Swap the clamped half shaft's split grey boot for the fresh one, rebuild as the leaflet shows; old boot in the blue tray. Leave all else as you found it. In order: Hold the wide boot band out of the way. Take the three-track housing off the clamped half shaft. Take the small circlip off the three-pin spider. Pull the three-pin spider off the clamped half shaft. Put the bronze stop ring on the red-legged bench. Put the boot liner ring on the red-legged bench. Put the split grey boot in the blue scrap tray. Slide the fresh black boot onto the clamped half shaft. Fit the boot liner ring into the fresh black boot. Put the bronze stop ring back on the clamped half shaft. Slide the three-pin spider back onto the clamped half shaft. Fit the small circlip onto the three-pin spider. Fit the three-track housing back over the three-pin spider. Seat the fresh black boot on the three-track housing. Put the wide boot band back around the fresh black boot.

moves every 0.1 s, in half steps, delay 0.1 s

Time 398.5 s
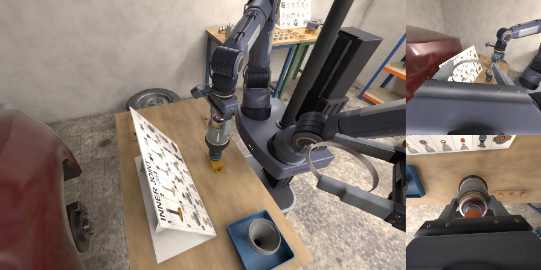C545 R516611366501600500458500591076e551531433 L548554288422518559560500580092e638548318

R502508504498500501520
R502506504
hold
R501498502
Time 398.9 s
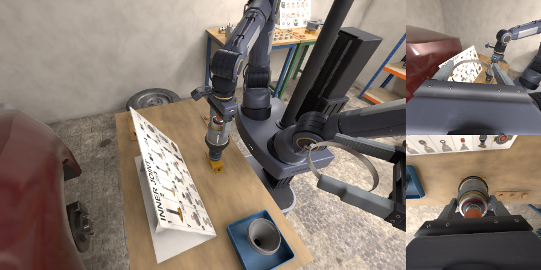C545 R516613366500600499458501591086e551531432 L548554288422518559560500580092e638548318

hold
hold
hold
hold
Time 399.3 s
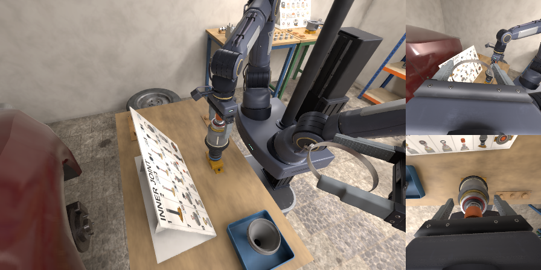C545 R516613365500600499458501591096e551531432 L548554288422517559560500580092e638548318

hold
R502478504
R502456504500498500500
R503428501501488502500
R502410504501478502509
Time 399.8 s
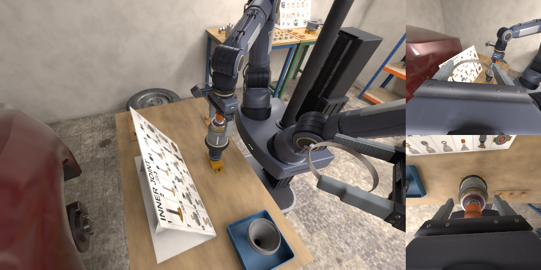C545 R516609366500600499457501590096e552530433 L548554288422517559560500580092e637548318

R499402512498472501500
R492412524496468502500
R483448542493466508500
R475482559488466512500
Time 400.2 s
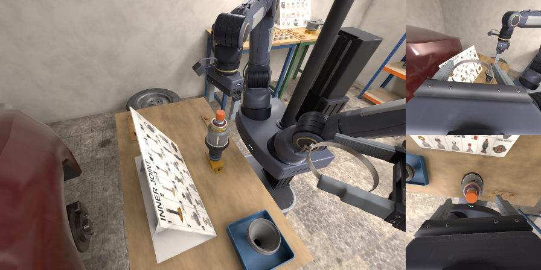C545 R516591367499600498442501581105e552529439 L548554288422517559560500580092e637548318

R471506569486468513500
R471512569486468513500
R472516565485468514500
R475522559484468512500
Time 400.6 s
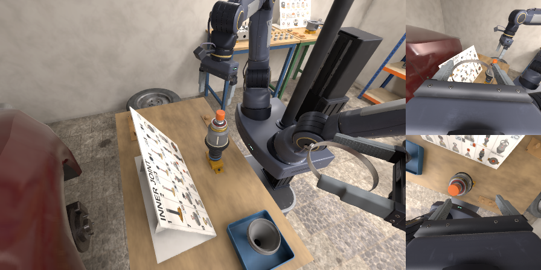C545 R510590380492599488424501565105e553527455 L548554288422517560561500580092e637548318

R483526542481470511500
R489530528478472509500
R494530514473474504500
R495530507471474501500
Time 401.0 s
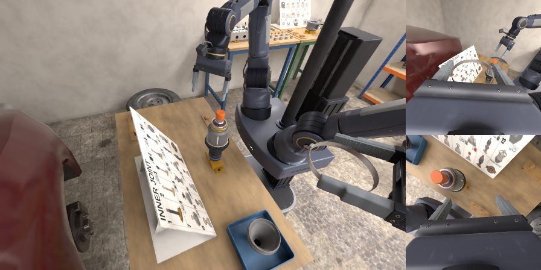C545 R506595389488595472411502546105e556527470 L548554288422517560560500580092e637548318

R496532502470476501500
R501534497470476501500
R504538494469476500500
R503538492469474500500 L500500504
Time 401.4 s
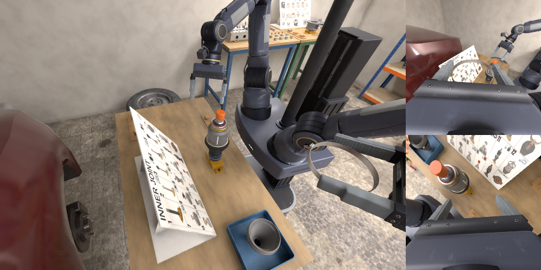C545 R506602389494587451405509528105e556528476 L548554288422517559560500580092e637548318

R503538492470476501500 L494506521500502500500
R504538494470476501500 L487516542500506500500
R504540494470476501500 L478528569500508500500
R504538494470474501500 L470536586500510500500
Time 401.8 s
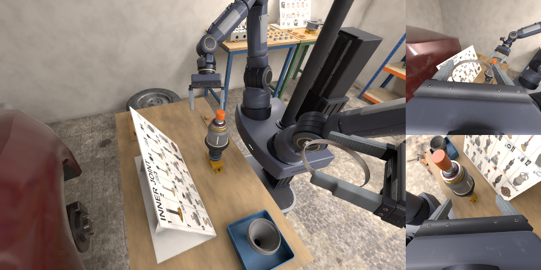C545 R506611387504575434401513509105e552529475 L547556292423517561562500579092e638547319

R505536493468474502500 L468540598500512500500
R504536494468476502500 L468542602500514500500
R504536494468476502500e429526477 L468544604500514500500e503496510
R504538494468476502500 L465546606500514500500
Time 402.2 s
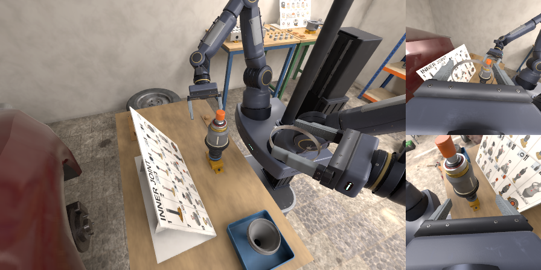C545 R507619385516559421401512489105e540532471 L540564310428517567568500573092e641547323

R505536493470476501500 L466546603500514500500
R508534494470476501500 L468544602500514500500
R509530491470474501500 L468544602500512500500
R511528486471476501500 L466542603498512501500
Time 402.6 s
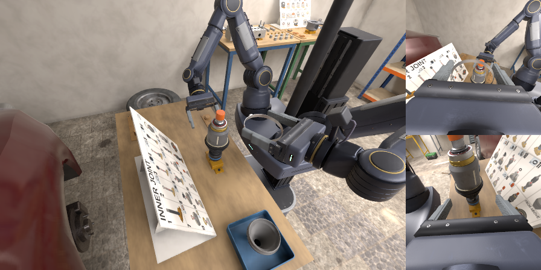C545 R508626384530540414405507470105e523540467 L533574332435517574575500566092e639546322

R520534468478484500500 L462540601498512501500
R530542448487490500500 L457536603499512498500
R535538434494494501500 L448524599
R537526433498498501500 L443518594
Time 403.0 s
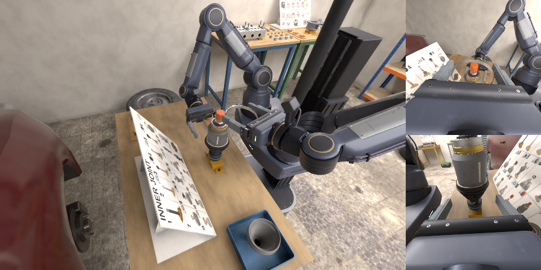C545 R511634377542526413410501457105e509551462 L524583353442517579581500559092e630542320

R530512448e489512463 L453532576
R521504465500502500468e498502472 L465550552
R512500479e501500484 L480568528e347438621
R505498491500500500500e500500496 L489582510e335466609
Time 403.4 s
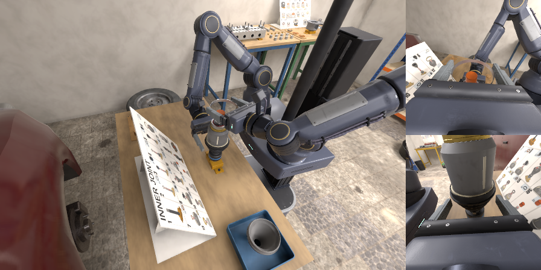C545 R517638365542526413410500456105e506555454 L515590369443518580581499558092e610531330

L498586501e339494572
R501498502 L500574500501500502500e364514540
R503496501 L503562501e392524519
R503494501 L503558501e405530511
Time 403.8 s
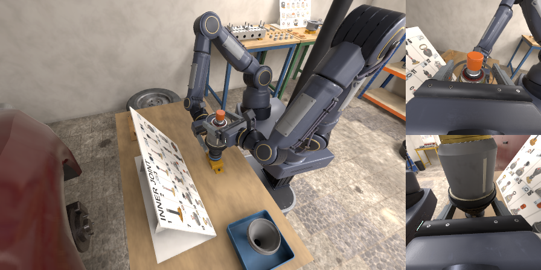C545 R517637364542525413410500456078e506555453 L513606370442517580581500559092e579528346

R503494501 L503552501e419530504
R503494501500500500495 L503542501e436528500
L503526501
hold
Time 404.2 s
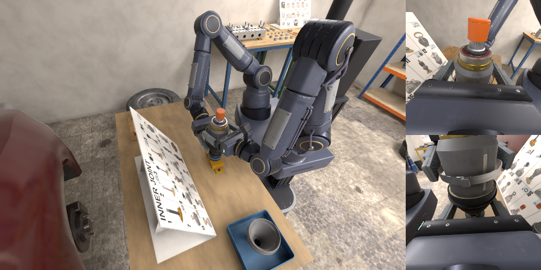C545 R517637364542526413410500456077e506555454 L513616370442517580581500559092e562534347

hold
hold
hold
hold
hold
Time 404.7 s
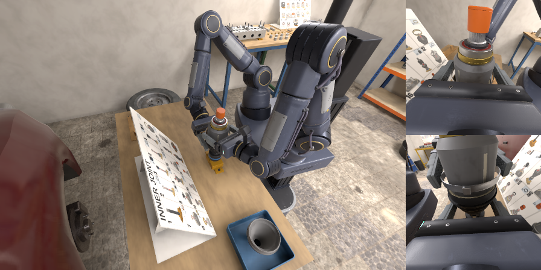C545 R517636364542526413410500456076e506555454 L513619370442517580581500559092e560535347

hold
L502500499
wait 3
L503500501
L503504501
L503508501
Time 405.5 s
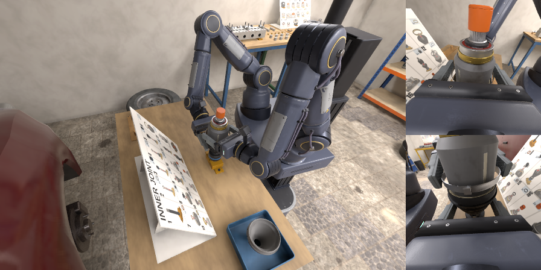C545 R517636364542526413410500456076e506555454 L513619370442517580581500559092e560535347

L503508501
L503508501
L503508501
L503508501
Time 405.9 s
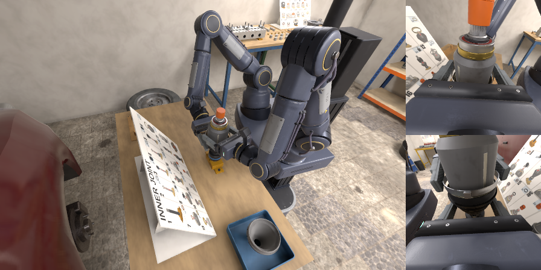C545 R517636364542526413410500456076e506555454 L514621370442517580581500559092e557537347

L500508500
L500508500
L503508501
L503508501
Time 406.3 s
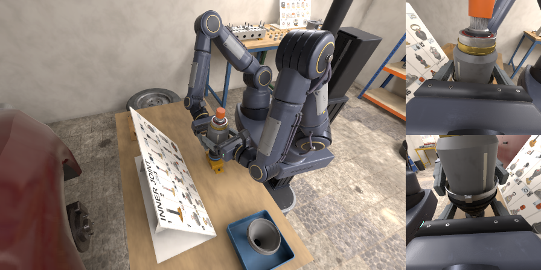C545 R517636364542526413410500456076e506555454 L513623370442517580581500559092e555538346

L501508502
L501508502500500500518
hold
L503502501
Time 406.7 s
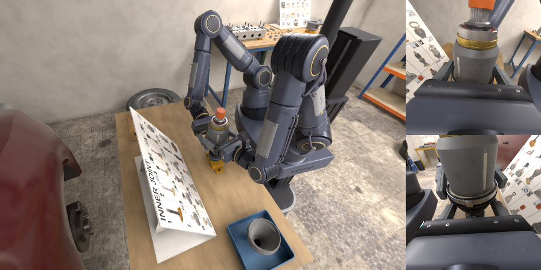C545 R517636364542526413410500456076e506555454 L513625370442517580581500559092e552540346

hold
hold
hold
hold
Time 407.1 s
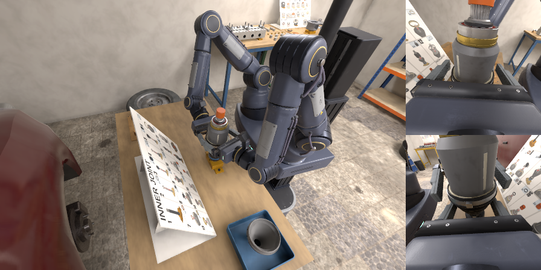C545 R517636364542526413410500456076e506555454 L514625370442517580581500559110e552540346

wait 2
L511498486
L525494468
L539490448e515498471
R503500501 L549480436e536490456
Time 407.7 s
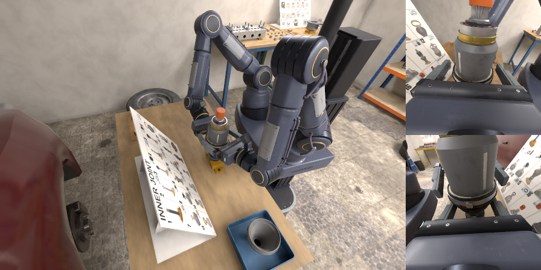C545 R517636364542526413410500456076e506555454 L515625368442517580581500559110e553540344

R503510501 L554464432e570474453
R503520501500500500534 L554446432e601462460
R501522502 L548440439e605464478
R501516502 L541440447e594470492
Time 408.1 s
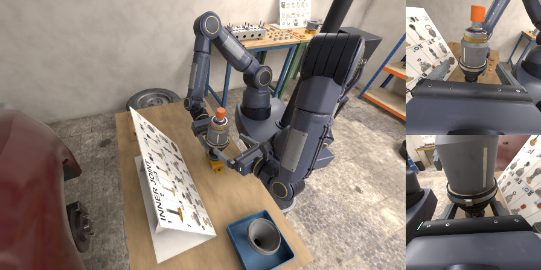C545 R518638364542525413410500456072e505556453 L526618353442517580581500559110e566535335

R495506509 L530452461
R494502514 L520466477
R492498520 L510482488
R490496525
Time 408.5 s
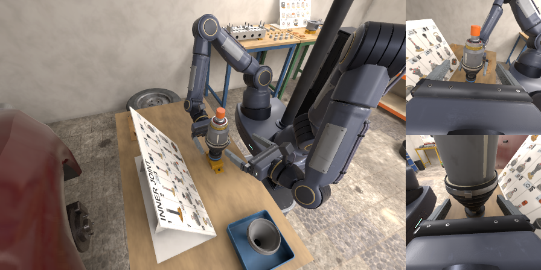C545 R517640365542526413410500456110e504557454 L532608344442517580581500559110e582531334

R482494540
R473488558
R469462569
R467434569
